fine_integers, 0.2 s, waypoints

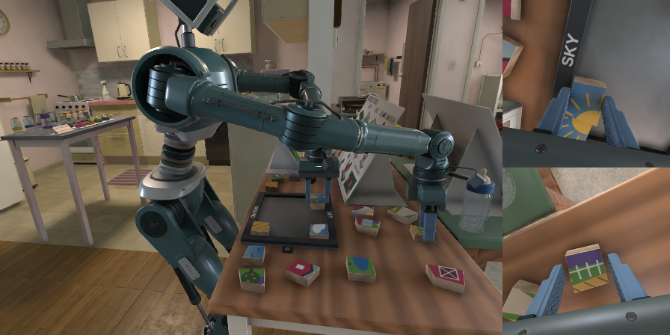R 640 -218 27, 6 -2 -100, -24 -97 0, 54. L 395 -88 44, 0 1 -100, -100 1 0, 40. Base. Camera 319 -878 405, -13 94 -32, 99 13 -5
63971,-21849,2688,31063,-3847,1038,5406,39508,-8772,4398,-22085,22236,105,4021,0,0,0

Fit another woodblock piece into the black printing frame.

63977,-21836,2613,31060,-3847,1047,5406,39770,-8469,3498,-22083,22239,92,3750,-15,9,0
